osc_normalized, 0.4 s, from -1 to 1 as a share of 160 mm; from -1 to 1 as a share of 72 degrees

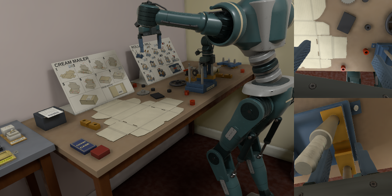R 352 -28 74, 0 1 -100, 20 -98 -1, 41. L 449 319 291, 0 0 -100, 0 -100 0, 110. Base. Camera -609 1066 471, 79 -51 -34, -57 -81 -10

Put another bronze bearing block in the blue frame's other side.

[0.000, 0.000, 0.093, 0.000, 0.000, 0.000, 0.25, 0.011, -0.079, -0.038, 0.000, 0.000, 0.021, -0.27, 0.000, 0.000, 0.000]
